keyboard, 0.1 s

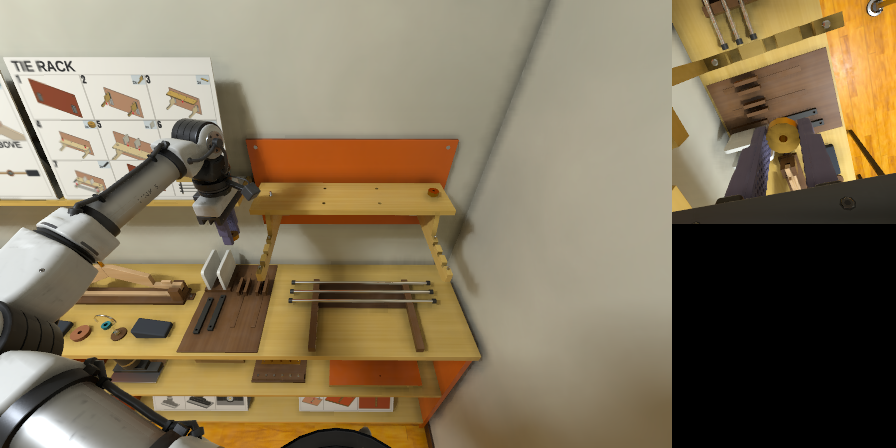R -240 400 453, 0 100 0, -8 0 -100, 25. Base. Head 0 39. Camera 732, 0 63 78, 100 0 0

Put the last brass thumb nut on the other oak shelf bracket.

> d14 r16 w12 q3 x25
